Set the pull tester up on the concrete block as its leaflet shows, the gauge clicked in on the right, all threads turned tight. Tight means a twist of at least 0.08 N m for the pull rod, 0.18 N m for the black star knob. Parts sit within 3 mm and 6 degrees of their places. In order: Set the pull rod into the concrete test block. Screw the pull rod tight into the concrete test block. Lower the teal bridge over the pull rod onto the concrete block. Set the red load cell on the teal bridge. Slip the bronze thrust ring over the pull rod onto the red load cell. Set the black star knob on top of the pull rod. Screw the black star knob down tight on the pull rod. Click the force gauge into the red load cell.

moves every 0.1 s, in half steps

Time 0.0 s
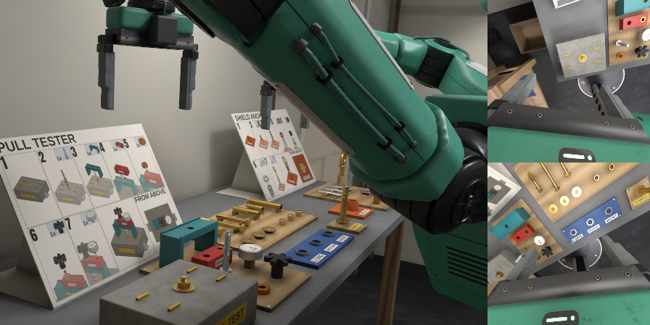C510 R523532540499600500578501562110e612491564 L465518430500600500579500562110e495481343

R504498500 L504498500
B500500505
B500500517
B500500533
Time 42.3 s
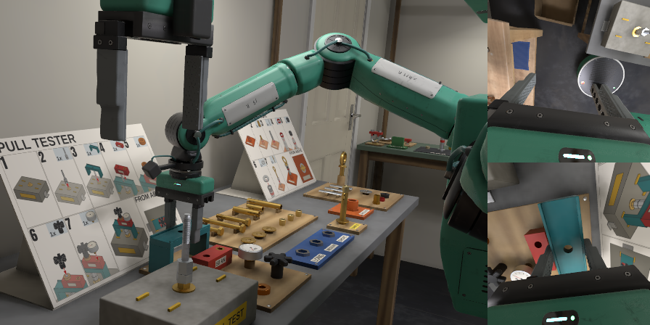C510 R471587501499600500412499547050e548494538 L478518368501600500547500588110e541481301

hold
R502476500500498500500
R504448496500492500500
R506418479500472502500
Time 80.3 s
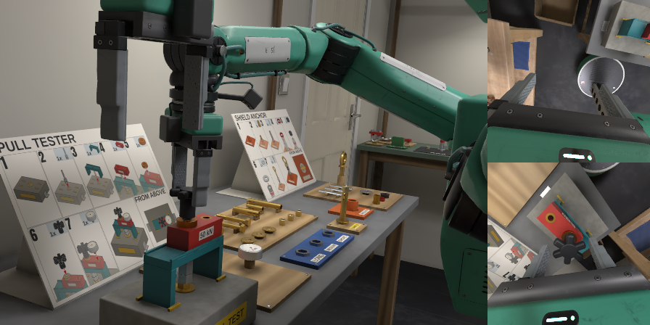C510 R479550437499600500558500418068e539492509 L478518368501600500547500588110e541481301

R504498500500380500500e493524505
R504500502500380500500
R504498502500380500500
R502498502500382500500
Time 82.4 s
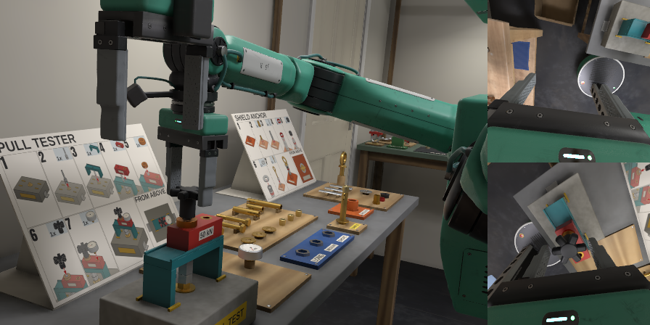C510 R479550437499600499433500574067e534507512 L478518368501600500547500588110e541481301

R504498500500500500460
R504498500500500502490
R504498500500508502490
R504498500500548500490
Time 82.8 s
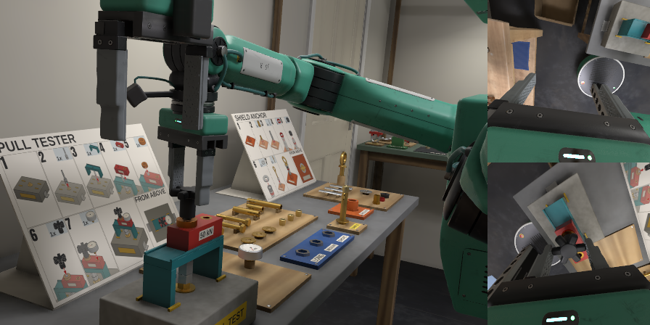C510 R479550437499600499434500575055e534507512 L478518368501600500547500588110e541481301

R504498500500592500500
R504498502500616500500
R504498502500618500500
R502498502500618500500
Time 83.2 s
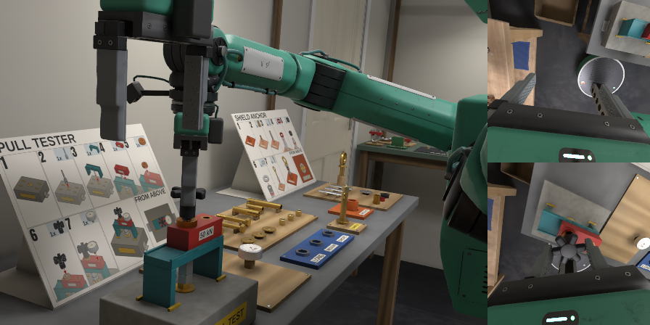C510 R479550437499600499503501600055e535505512 L478518368501600500547500588110e541481301

R502498502500620500500
R502498502500620500500e505478493
R504498502500620500500
R504498502500620500500
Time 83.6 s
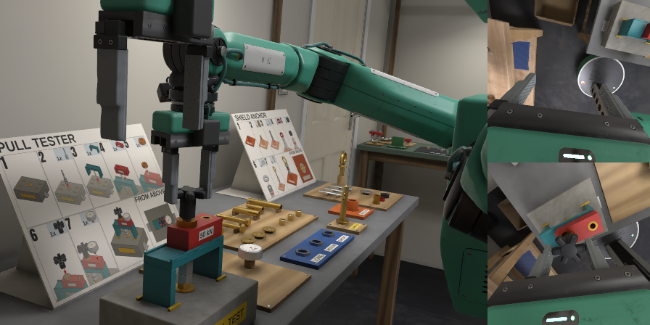C510 R479550437499600499579501561055e536501512 L479517368501600500547500588110e541480301

R504498502500620500500
R504498502500618500500
R504498502500618500500
R504498502500618500500
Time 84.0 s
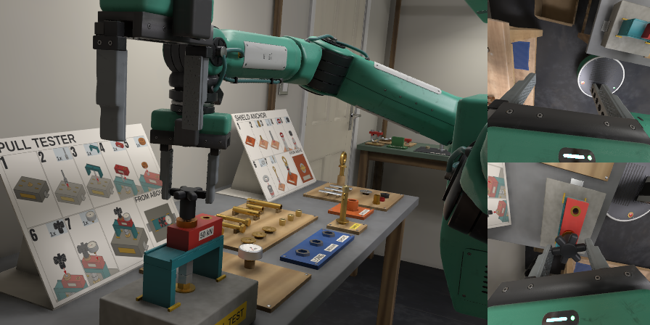C510 R479550437499600500598501479055e537496511 L478518368501600500547500588110e541480301

R504498502500620500500
R504498502500620500500e509474487
R504498502500618500500
R504498502500620500500
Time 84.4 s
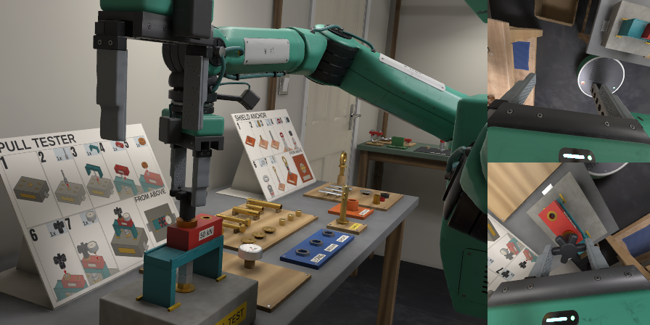C510 R479550437499600500547500412055e539491509 L478518368501600500547500588110e541480301

R504498502500620500500
R506498501500620500500
R506498501500620500500
R504498502500618500500e514470478
